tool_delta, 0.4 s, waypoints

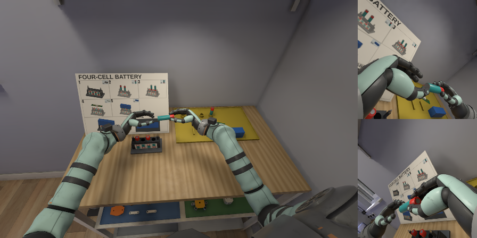R -13 405 432, -99 0 -11, -11 0 99, 11, tips 12 27 104, 18 50 106, 3 51 105. L -95 409 424, 99 -1 11, 11 0 -99, 23, tips 13 -22 105, 18 -57 105, 4 -57 105. Base. Head -26 40. Camera 608, 2 69 72, 100 -3 0

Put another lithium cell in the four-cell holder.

R500500500500500500489t501510497i499493498m500496498 L498502533500506499499t500500500i500500500m500500500 B500500500 E501500
